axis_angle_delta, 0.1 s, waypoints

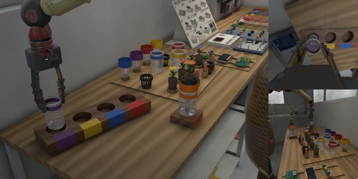R 506 677 155, -1 1 -100, 3 -100 -1, 56. Base. Camera -304 927 614, 72 -51 -47, -59 -81 -3

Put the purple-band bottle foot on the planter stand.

position: 0.6 0.0 -0.6; rotation: -0.59 -0.55 0.59 0.6; gripper: 5.4
base: 0.0 0.1 0.0
